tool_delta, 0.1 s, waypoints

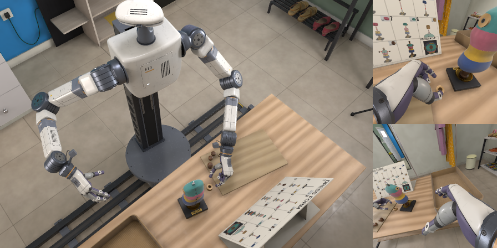R -354 1387 582, 73 64 24, 31 0 -95, 96, tips 15 -12 123, 21 106 124, 4 106 125, -13 107 122, -28 104 102. L 138 1599 692, -57 74 -35, -52 0 86, 26, tips 15 -19 124, 16 -75 125, 6 -44 74, -10 -40 66, -21 -39 60. Base. Camera 1673, 0 84 54, 100 0 0

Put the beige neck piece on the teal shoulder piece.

R500501501t500500500 L495501504500500500501t500501500i500499500m500500500r500500501l500500500 B500500500
